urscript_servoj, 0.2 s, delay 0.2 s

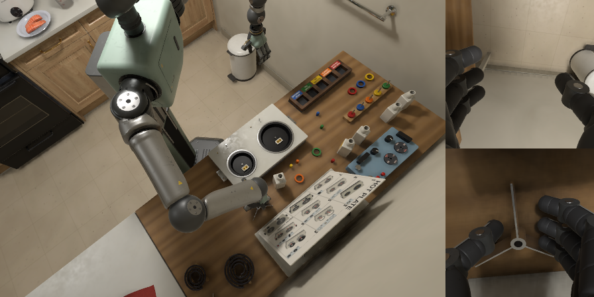R joints 79 56 -121 96 -51 -10 85, 447 -366 27, 0 0 -100, 73 68 0, 35, tips 0 -26 145, 23 27 147, 0 26 147, -23 27 146. L joints 96 70 -112 124 -75 -8 101, 393 343 185, 0 0 -100, -75 66 0, 73, tips 0 46 145, 23 -45 147, 0 -45 147, -23 -45 147. Torso joints 917. Base. Camera 484 -598 1204, -17 38 -91, 98 13 -13
servoj([1.3863, 0.9846, -2.1064, 1.6781, -0.8870, -0.1735, 1.4792]) # right
rq_move(185) # right
set_thumb([0.000, -0.026, 0.145]) # right
set_index([0.023, 0.027, 0.147]) # right
set_middle([0.000, 0.026, 0.147]) # right
set_ring([-0.023, 0.027, 0.146]) # right
servoj([1.6677, 1.2183, -1.9588, 2.1644, -1.3041, -0.1395, 1.7665]) # left
rq_move(107) # left
set_thumb([0.000, 0.046, 0.145]) # left
set_index([0.023, -0.045, 0.147]) # left
set_middle([0.000, -0.045, 0.147]) # left
set_ring([-0.023, -0.045, 0.147]) # left
set_torso([0.917])
set_base([0.000, 0.000, 0.0000])

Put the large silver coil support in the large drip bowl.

rq_move(222) # right
set_thumb([0.000, -0.014, 0.144]) # right
set_index([0.023, 0.020, 0.146]) # right
set_middle([0.000, 0.018, 0.147]) # right
set_ring([-0.023, 0.022, 0.146]) # right
rq_move(105) # left
set_thumb([0.000, 0.047, 0.145]) # left
set_base([0.000, 0.000, 0.0002])
